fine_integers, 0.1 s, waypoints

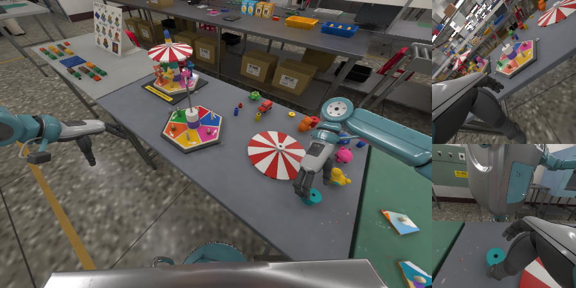R 317 -302 68, -51 -24 -82, -43 90 0, 74, tips 15 2 124, 21 91 125, 4 91 126. L 452 331 110, 0 -1 -100, -87 50 0, 96, tips 15 12 123, 21 -106 124, 4 -106 125. Base. Camera 172 -2 484, 61 -2 -79, -3 -100 0
31699,-30160,6821,5567,-24853,1749,7388,1532,220,12442,2085,9087,12536,372,9129,12556,45214,33068,11000,15742,-27176,85,9600,1523,1199,12310,2118,-10567,12424,411,-10621,12529,0,0,0

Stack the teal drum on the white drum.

31155,-30689,5718,6180,-24664,1977,7399,1457,158,12447,2080,9051,12531,377,9074,12547,45228,33064,11045,15803,-27165,40,9600,1523,1199,12310,2117,-10567,12424,411,-10621,12529,-14,-51,5
